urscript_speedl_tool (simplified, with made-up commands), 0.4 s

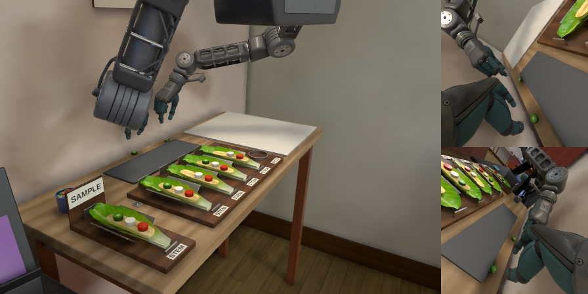R -196 380 1241, -16 98 9, -50 -1 -86, 20, tips 15 22 124, 15 72 125, 6 43 74, -10 40 66. L -290 402 1126, -29 94 17, -50 0 -87, 21, tips 15 -22 125, 15 -72 126, 6 -43 74, -10 -40 66. Base. Camera 479, 1 37 93, 100 -2 0

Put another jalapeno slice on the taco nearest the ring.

right: speedl(in_tool([0.000, 0.000, 0.000, 0.00, 0.00, 0.00]), a=5)
right: rq_move(201)
right: set_thumb([0.000, 0.000, 0.000])
right: set_index([0.000, 0.000, 0.000])
right: set_middle([0.000, 0.000, 0.000])
right: set_ring([0.000, 0.000, 0.000])
left: speedl(in_tool([0.039, 0.004, 0.119, 0.00, 0.00, 0.00]), a=5)
left: rq_move(200)
left: set_thumb([0.000, 0.000, 0.000])
left: set_index([0.000, 0.000, 0.000])
left: set_middle([0.000, 0.000, 0.000])
left: set_ring([0.000, 0.000, 0.000])
set_base([0.000, 0.000, 0.000])
